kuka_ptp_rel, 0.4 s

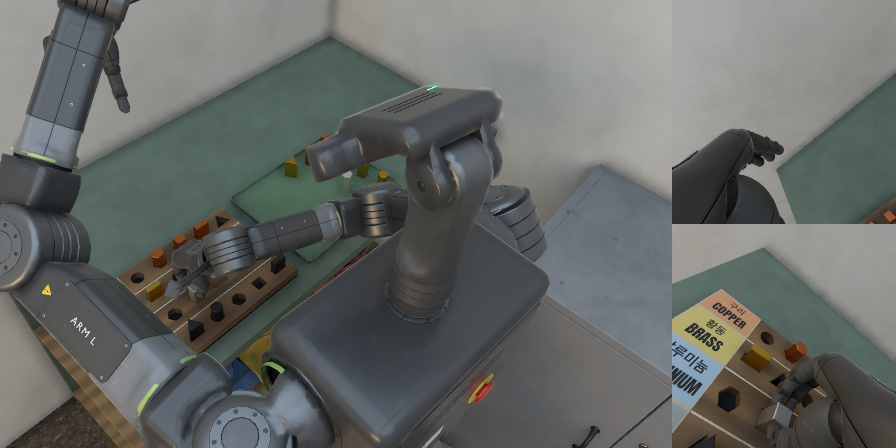R joints 49 13 -74 103 16 -92 72, 431 35 58, 0 0 -100, 100 6 0, 15, tips 15 32 124, 24 63 125, 6 63 125, -10 43 56, -22 42 51. L joints 97 10 -52 73 50 -107 46, 565 51 454, 0 0 -100, -100 0 0, 96, tips 15 12 123, 21 -106 124, 4 -106 125, -13 -107 122, -28 -104 102. Torso joints 370. Base. Camera -172 323 992, 44 -49 -75, -69 -72 7

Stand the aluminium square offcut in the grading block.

R: PTP_REL {A1 -0.27, A2 0.11, A3 -0.14, A4 -0.26, A5 -0.26, A6 0.45, A7 0.03}
R: GRIP(0.3)
R: SET_thumb({thumb_x -0.3, thumb_y -4.8, thumb_z 2.1})
R: SET_index({index_x 0.1, index_y 2.4, index_z 0.9})
R: SET_middle({middle_x 0.2, middle_y 2.1, middle_z 1.1})
